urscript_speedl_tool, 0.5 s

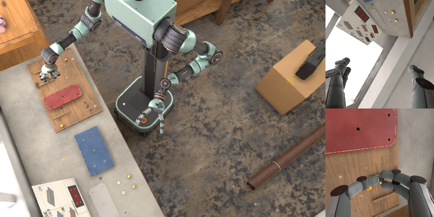R -616 1592 805, -27 94 -19, -85 -33 -42, 4, tips 0 -12 129, 12 9 131, -12 9 131. L 26 1368 435, -30 23 -93, 88 45 -17, 126, tips 0 75 145, 12 -74 147, -12 -74 147. Base. Camera 2539, 6 93 36, 100 -7 0

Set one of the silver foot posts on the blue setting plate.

speedl(in_tool([-0.001, 0.000, 0.000, 0.00, 0.00, 0.00]), a=5) # right
rq_move(255) # right
set_thumb([0.000, 0.000, 0.000]) # right
set_index([0.000, 0.000, 0.000]) # right
set_middle([0.000, 0.000, 0.000]) # right
speedl(in_tool([0.000, -0.001, -0.001, 0.00, 0.00, 0.00]), a=5) # left
rq_move(0) # left
set_thumb([0.000, 0.000, 0.000]) # left
set_index([0.000, 0.000, 0.000]) # left
set_middle([0.000, 0.000, 0.000]) # left
set_base([0.010, 0.036, 0.319])
